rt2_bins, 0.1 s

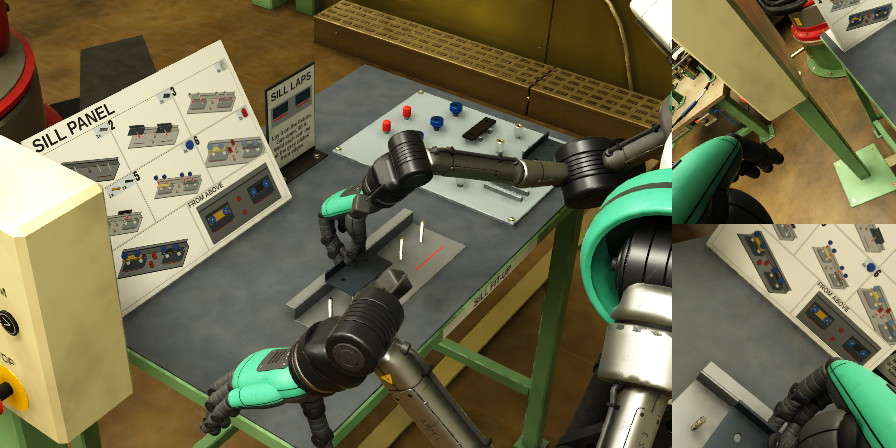R 526 0 66, -5 1 -100, 100 -7 -5, 0, tips 15 40 124, 22 53 125, 4 51 124, -10 42 56, -22 42 51. L 352 481 229, 0 0 -100, -100 0 0, 96, tips 15 12 123, 21 -106 124, 4 -106 125, -13 -107 122, -28 -104 102. Base. Camera -46 1108 1029, 38 -72 -59, -88 -47 1

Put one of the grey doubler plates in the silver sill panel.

0 129 135 127 128 128 128 255 128 128 128 128 128 128 128 128 128 128 129 127 128 128 128 128 128 128 128 128 128 0 128 128 128 128 128 128 128 128 128 128 128 128 128 128 128 128 128 128
